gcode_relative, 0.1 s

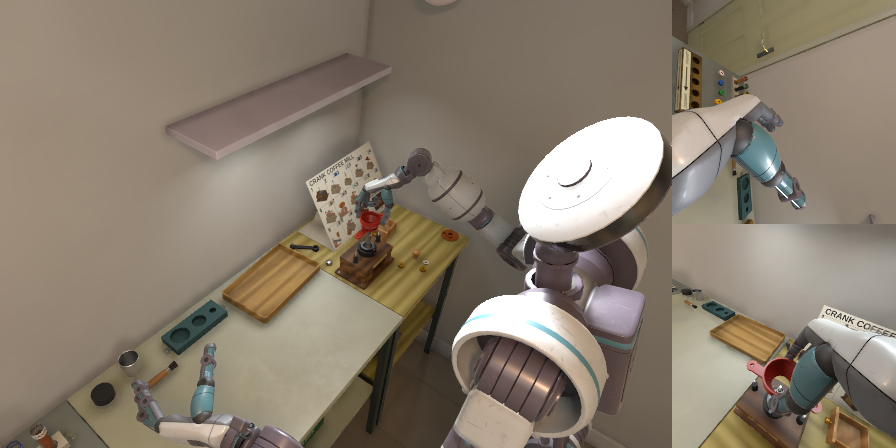R 668 -316 1041, -10 36 -93, 96 26 0, 45, tips 21 13 153, 21 101 155, 9 56 78. L 540 543 1251, 88 -47 11, -47 -80 36, 119, tips 21 14 152, 30 -130 154, 6 -130 154. Base. Camera 38 754 2001, 46 -63 -63, -79 -62 4

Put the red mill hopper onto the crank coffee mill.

T1 G91 G1 X1.0 Y-0.2 Z-3.4 A0.1 B0.2 C0.0 S30.0
